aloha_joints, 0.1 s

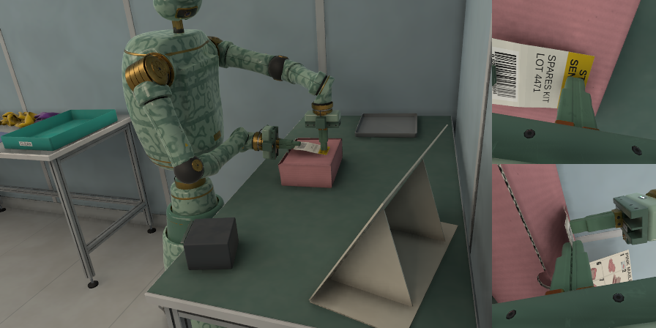R joints 28 15 -77 104 91 95 -33, 459 -18 97, 100 -1 -8, 8 -1 100, 0. L joints 82 -4 -83 51 107 -106 -4, 553 -20 94, -1 0 -100, 100 -2 -1, 0. Torso joints 344. Base. Camera 798 -1320 595, -35 86 -38, 93 34 -12
[1.423, -0.061, -1.441, 0.883, 1.864, -1.845, -0.069, 0.00, 0.488, 0.264, -1.342, 1.823, 1.596, 1.650, -0.583, 0.00, 0.344, 0.000, 0.000, 0.000]

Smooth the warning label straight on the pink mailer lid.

[1.406, -0.063, -1.444, 0.876, 1.837, -1.819, -0.085, 0.00, 0.489, 0.265, -1.342, 1.822, 1.598, 1.649, -0.582, 0.00, 0.344, 0.000, 0.000, 0.000]
